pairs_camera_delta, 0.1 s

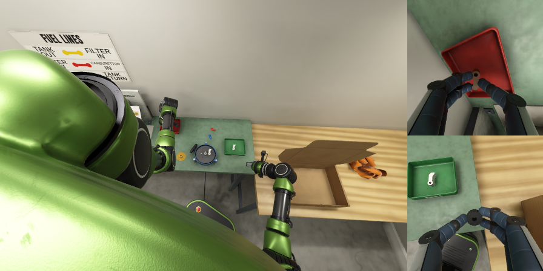R 292 160 914, 9 2 100, 99 7 -9, 18, tips 0 -21 145, 12 15 146, -12 14 146. L -230 -77 1078, -6 12 99, -52 85 -13, 8, tips 0 13 144, 12 -12 146, -12 -12 146. Base. Head 33 61. Camera 954, 0 -48 -88

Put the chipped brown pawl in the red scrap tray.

R: position x=+0 y=+0 z=+0 rotation rx=+0.0 ry=+0.0 rz=+0.0 grip=-15 thumb thumb_x=+0 thumb_y=+11 thumb_z=-3 index index_x=+0 index_y=-10 index_z=-4 middle middle_x=+0 middle_y=-8 middle_z=-3 | L: position x=+6 y=+8 z=+16 rotation rx=+0.1 ry=+0.1 rz=+0.0 grip=-8 thumb thumb_x=+0 thumb_y=-10 thumb_z=-4 index index_x=+0 index_y=+8 index_z=-4 middle middle_x=+0 middle_y=+10 middle_z=-4 | base forward=+0 left=+0 turn_left=+0.0
